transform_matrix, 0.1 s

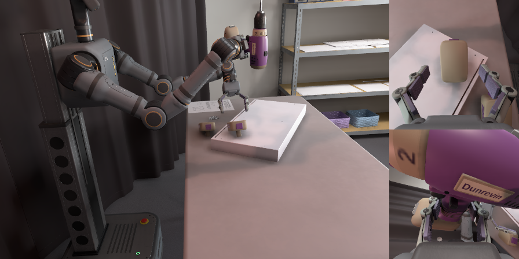R 676 -21 1188, 45 89 -9, 22 -20 -95, 48. L 649 58 892, 4 -72 -70, -100 -6 0, 100. Camera 469 -1219 1357, -1 92 -39, 100 -2 -6
right matrix: 0.865 0.219 0.452 0.676 -0.413 -0.204 0.888 -0.021 0.287 -0.954 -0.086 1.188; gripper: 0.048
left matrix: 0.044 -0.998 0.040 0.649 -0.696 -0.059 -0.716 0.058 0.717 0.003 -0.697 0.892; gripper: 0.100

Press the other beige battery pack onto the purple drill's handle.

right matrix: 0.862 0.227 0.453 0.675 -0.410 -0.213 0.887 -0.021 0.298 -0.950 -0.091 1.191; gripper: 0.033
left matrix: 0.042 -0.998 0.043 0.652 -0.696 -0.060 -0.715 0.028 0.716 0.000 -0.698 0.862
